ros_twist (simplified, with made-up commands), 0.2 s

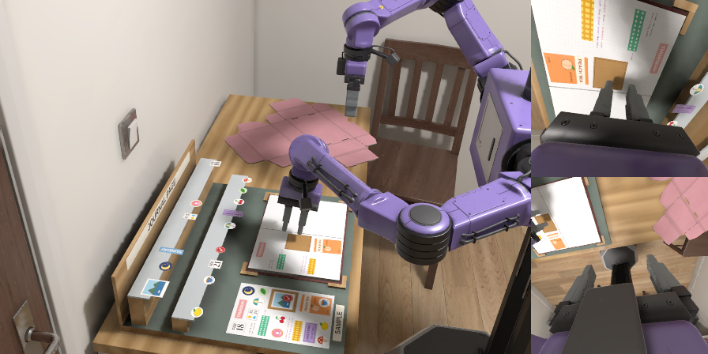R 459 -80 285, 0 0 -100, 0 -100 0, 94. L 565 178 68, 12 1 -99, 99 0 12, 26. Base. Camera 455 1256 919, 14 -82 -55, -98 -18 2

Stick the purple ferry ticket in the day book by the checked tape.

right_twist: {linear: {x: 0.000, y: 0.000, z: 0.000}, angular: {x: 0.00, y: 0.00, z: 0.00}}
right_gripper: {position: 0.094}
left_twist: {linear: {x: 0.094, y: -0.036, z: 0.032}, angular: {x: 0.01, y: -1.05, z: 0.00}}
left_gripper: {position: 0.026}
cmd_vel: {linear: {x: 0.000, y: 0.000}, angular: {z: 0.00}}
